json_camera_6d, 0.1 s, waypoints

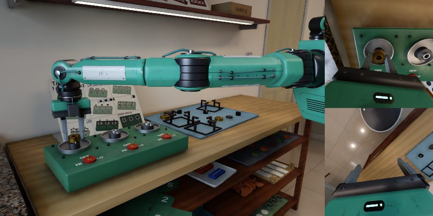R 775 -212 1204, 0 97 24, -100 2 -8, 110. L -288 91 762, -1 97 24, 87 -12 49, 37. Base. Camera 381, 0 -97 -24
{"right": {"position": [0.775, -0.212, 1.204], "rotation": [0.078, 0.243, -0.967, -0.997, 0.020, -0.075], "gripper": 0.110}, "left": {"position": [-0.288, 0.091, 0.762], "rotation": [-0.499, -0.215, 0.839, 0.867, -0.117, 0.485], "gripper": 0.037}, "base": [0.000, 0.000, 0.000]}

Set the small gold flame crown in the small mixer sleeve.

{"right": {"position": [0.775, -0.213, 1.204], "rotation": [0.078, 0.243, -0.967, -0.997, 0.019, -0.075], "gripper": 0.110}, "left": {"position": [-0.288, 0.093, 0.763], "rotation": [-0.499, -0.215, 0.839, 0.866, -0.117, 0.485], "gripper": 0.027}, "base": [0.000, 0.000, 0.000]}
